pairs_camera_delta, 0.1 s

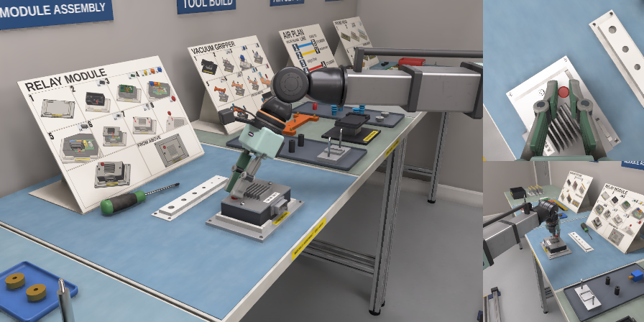R -12 54 888, -46 88 9, -46 -32 83, 15. Camera 446, -1 -93 -37

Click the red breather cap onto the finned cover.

position x=-1 y=-3 z=-1 rotation rx=+0.2 ry=+0.1 rz=-0.3 grip=-15
